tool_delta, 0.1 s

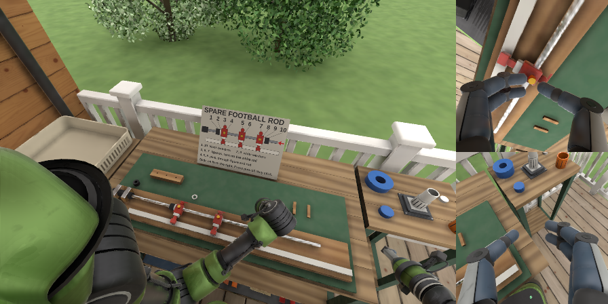R 513 652 175, 52 70 49, 69 0 -72, 42, tips 0 -30 145, 12 29 147, -12 29 146. L 125 755 321, 0 100 0, -16 0 99, 15, tips 0 16 130, 12 -16 131, -12 -16 131. Base. Head 29 47. Camera 837, 0 73 68, 100 0 0

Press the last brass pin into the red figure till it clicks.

R500500500500500500501t500500500i500500500m500500500 L500487503500500500501t500500500i500499500m500499499 B500500500
